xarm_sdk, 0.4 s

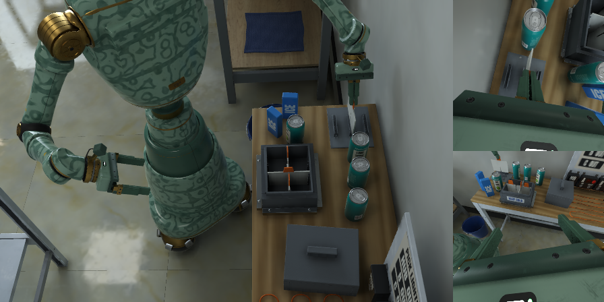R 397 -269 272, 42 76 -50, 91 -33 26, 110. L 506 417 141, 45 -34 -83, -61 -80 0, 2. Base. Camera 1170 -422 1397, -50 27 -82, 59 80 -10
right.set_servo_cartesian([397.1, -268.8, 272.1, 152.5, -56.0, 93.1])
right.set_gripper_position(850)
left.set_servo_cartesian([506.0, 417.2, 140.9, -179.9, -34.1, -37.4])
left.set_gripper_position(13)
base.move(0.0, 0.0, 0.0)

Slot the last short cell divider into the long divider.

right.set_servo_cartesian([397.1, -268.9, 272.1, 152.6, -56.0, 93.1])
left.set_servo_cartesian([509.2, 367.4, 180.3, -181.6, -29.2, -20.9])
left.set_gripper_position(0)
base.move(0.0, 0.2, 0.0)
